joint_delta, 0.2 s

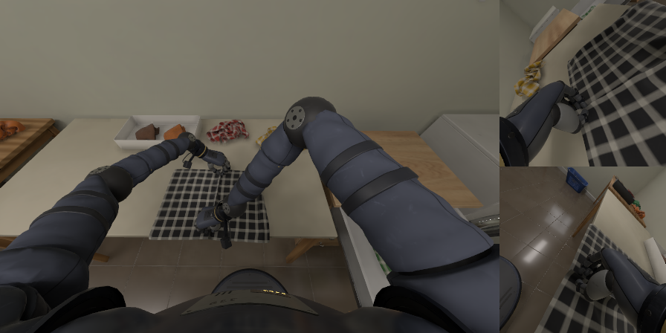R joints 94 -18 -147 95 163 14 -55, 328 150 814, 0 1 -100, 1 100 1, 14, tips 16 37 121, 21 64 124, 4 69 124, -13 68 121, -28 70 109. L joints 61 24 -80 46 -67 61 95, 600 146 813, 0 0 -100, 1 100 0, 5, tips 17 -44 118, 20 -61 123, 4 -67 123, -13 -68 121, -28 -70 109. Torso joints 765. Base. Head 0 52. Camera 125 0 1469, 62 0 -79, 0 -100 0

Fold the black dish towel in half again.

R499501500499499499500499t500499501i500499500m500499500r500496500l500496500 L500499499497499500499527t498523506i501488503m500494503r500497500l500496500 B500500500 E500500
